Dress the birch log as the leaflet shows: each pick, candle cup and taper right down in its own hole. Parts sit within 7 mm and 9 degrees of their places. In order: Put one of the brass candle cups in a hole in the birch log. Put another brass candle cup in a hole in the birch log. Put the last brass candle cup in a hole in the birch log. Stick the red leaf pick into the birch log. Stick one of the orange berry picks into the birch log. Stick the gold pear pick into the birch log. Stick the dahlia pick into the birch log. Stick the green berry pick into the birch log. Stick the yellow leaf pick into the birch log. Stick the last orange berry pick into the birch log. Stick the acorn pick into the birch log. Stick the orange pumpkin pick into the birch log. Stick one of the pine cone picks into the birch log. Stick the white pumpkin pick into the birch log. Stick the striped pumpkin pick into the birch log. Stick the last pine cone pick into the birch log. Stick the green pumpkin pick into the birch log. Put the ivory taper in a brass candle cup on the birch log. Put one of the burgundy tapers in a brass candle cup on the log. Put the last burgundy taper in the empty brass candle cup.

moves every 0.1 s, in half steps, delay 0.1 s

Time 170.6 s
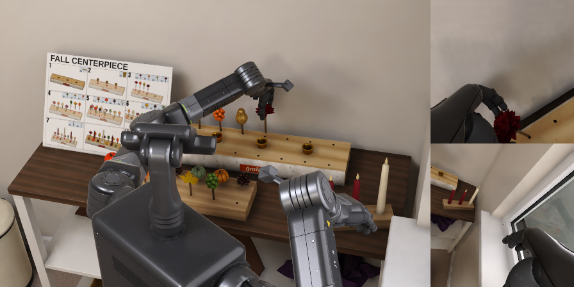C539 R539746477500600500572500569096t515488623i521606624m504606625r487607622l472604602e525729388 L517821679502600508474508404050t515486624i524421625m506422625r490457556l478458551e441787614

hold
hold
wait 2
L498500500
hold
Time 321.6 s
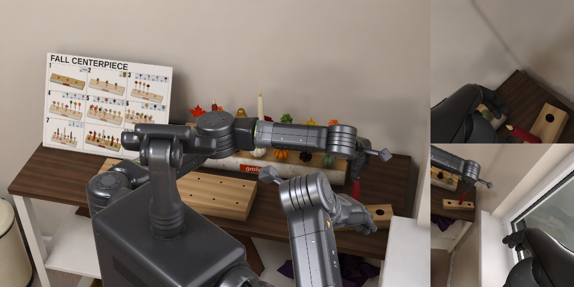C539 R539746477500600500572500569096t515488623i521606624m504606625r487607622l472604602e525728388 L574812598504600508454509412035t515478624i524428625m506428625r490460566l479461559e484773593

L496498502
hold
L496498502
L496500502
hold
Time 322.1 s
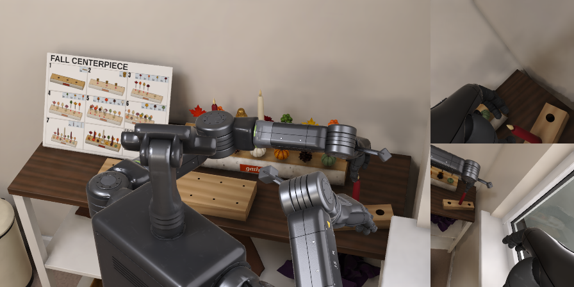C539 R539746477500600500572500569096t515488623i521606624m504606625r487607622l472604602e525728388 L573812598504600507454508412035t515478624i524428625m506428625r490460566l479461559e483773594

hold
L500514502t500499500i500502500m500501500
L500530502500498500500t500496500i500505500m500505500
L500540500t500496500
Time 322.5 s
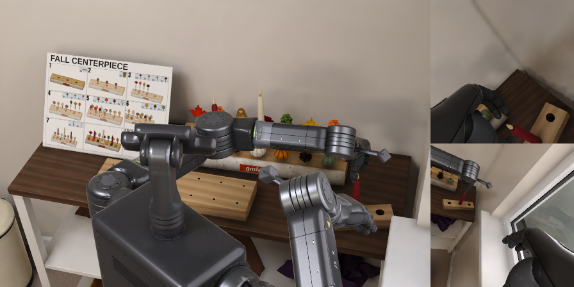C539 R539746477500600500572500569096t515488623i521606624m504606625r487607622l472604602e525728388 L573816598504600508455508411030t515476624i524431625m506431625r490460566l479461559e483775594

L500536500t500496500i500505500m500505500
L498530502t500496500i500505500m500505500
L498526502i500505500m500505500e498508500
L498520502t500496500i500505500m500505500
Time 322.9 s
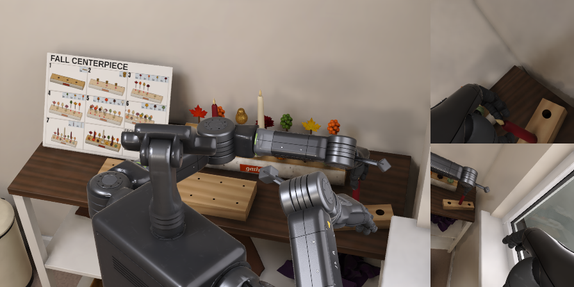C539 R539746477500600500572500569096t515488623i521606624m504606625r487607622l472604602e525728388 L573822598504600508455508411019t515472624i524437625m506437625r490460566l479461559e483778593

L498514500t500496500i500505500m500505500
Lt500496500i500505500m500505500
Lt500496500i500506500m500505500
L498500502t500501500i500506500m500505500
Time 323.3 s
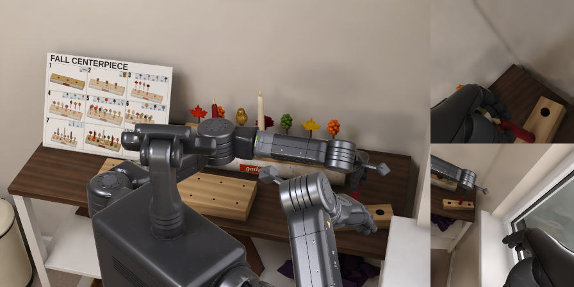C539 R539746477500600500572500569096t515488623i521606624m504606625r487607622l472604602e525728388 L573823598504600508455509411012t515469625i524442626m506442626r490460566l479461559e483779593

Lt500497499i499502499m500501499
Lt501490497i499502498m500502498r500500498l500500499
L498498502t501484495i498503497m500504497r500500497l500500497
L500488502t501485496i499506498
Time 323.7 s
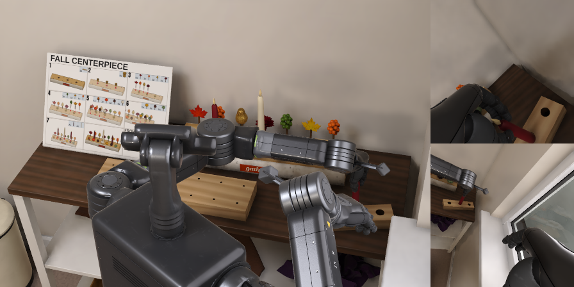C539 R539746477500600500572500569096t515488623i521606624m504606625r487607622l472604602e525728388 L573823598504600508455508411010t515467624i524442625m506442625r490460564l479461557e483779593

L500474502t501487496m500507497r500500497l501500497
L498454500i499508498r500500497
L496436504l501499498
L487422526r500500497l500500498
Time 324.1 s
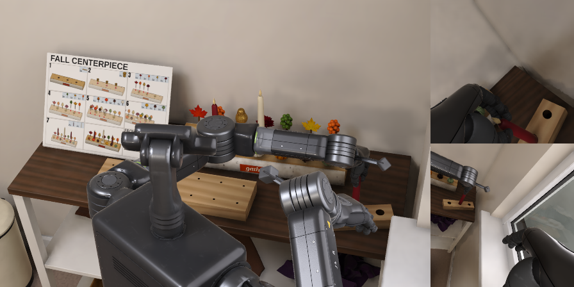C539 R540746477500600500572500569096t515488623i521606624m504606625r487607622l472604602e525728388 L573816598504600508455509411009t515467624i525443626m507442625r491460561l479460555e483775594

L477422551e478456523
L464434578r499500497l500500498e462464534
L456454595e452476540
L451472606e446488540
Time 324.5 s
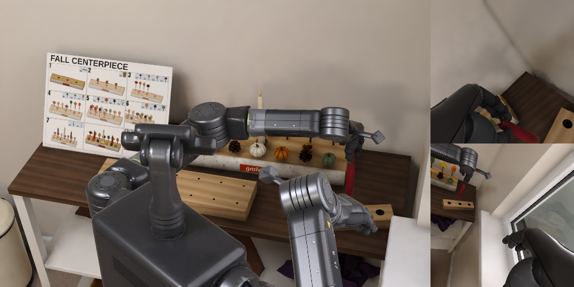C539 R539746477500600500572500569096t515488623i521606624m504606625r487607622l472604602e525728388 L568804611504600508455509411009t515467624i525443626m507442625r490460558l479460553e477769600

L452478608r500499499l500499499e448490536
L452480608e449492532
L450480608e453494529
L450482608r500499499l500499499e454494525
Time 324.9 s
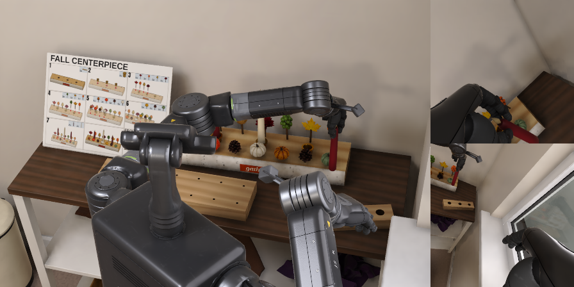C539 R540746477500600500572500569096t515488623i521606624m504606625r487607622l472604602e525729388 L559800631504600507455508411009t515467624i525443626m507442625r490459557l478459552e468767606

L450482610
L453488604
L456500597r500498499
L466518574
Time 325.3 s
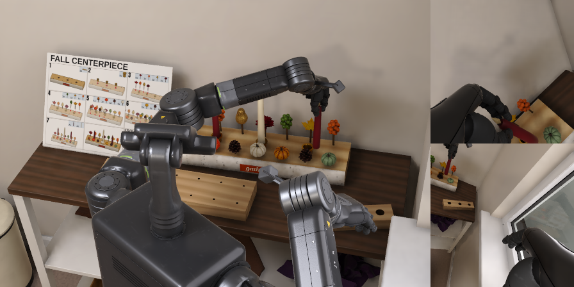C539 R539746477500600500572500569096t515488623i521606624m504606625r487607622l472604602e525729388 L551798651504600507455508411009t515467624i525443626m507442625r490458556l478458551e462767609

L474530555
L485532528
L493524513
L498512502
